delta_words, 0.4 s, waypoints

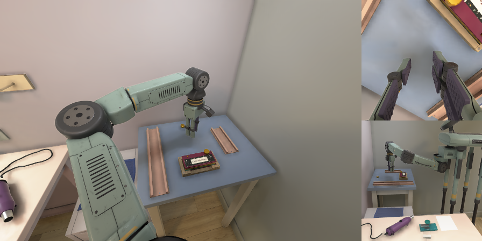R 58 414 473, 0 100 -1, -59 0 -81, 36. Base. Camera 498, 0 60 80, 100 0 0

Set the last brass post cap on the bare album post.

R left 33 down 5 away 68 tipaway 1 ccw 45 B500500500
